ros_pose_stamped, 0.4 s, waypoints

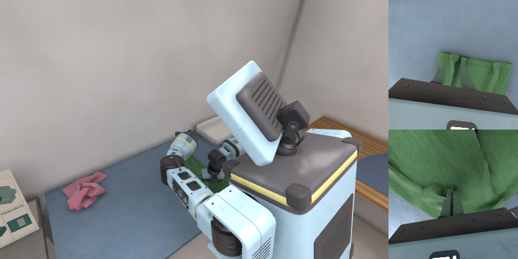R 384 5 31, 1 17 -99, -50 -86 -15, 3. L 650 42 77, 41 23 -88, -14 -94 -31, 31. Base. Camera -112 508 911, 64 -51 -57, -61 -79 2
right_pose: {position: {x: 0.3842, y: 0.0052, z: 0.0309}, orientation: {x: -0.963, y: 0.256, z: 0.018, w: 0.083}}
right_gripper: {position: 0.0030}
left_pose: {position: {x: 0.6500, y: 0.0424, z: 0.0771}, orientation: {x: -0.964, y: 0.104, z: -0.199, w: 0.141}}
left_gripper: {position: 0.0306}
base: {forward: 0.0000, left: 0.0000, turn_left: 0.000}

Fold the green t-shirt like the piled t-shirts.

right_pose: {position: {x: 0.3834, y: -0.0107, z: 0.0274}, orientation: {x: -0.954, y: 0.260, z: 0.015, w: 0.150}}
right_gripper: {position: 0.0120}
left_pose: {position: {x: 0.6500, y: 0.0424, z: 0.0771}, orientation: {x: -0.965, y: 0.103, z: -0.200, w: 0.135}}
base: {forward: -0.0001, left: 0.0001, turn_left: 0.000}
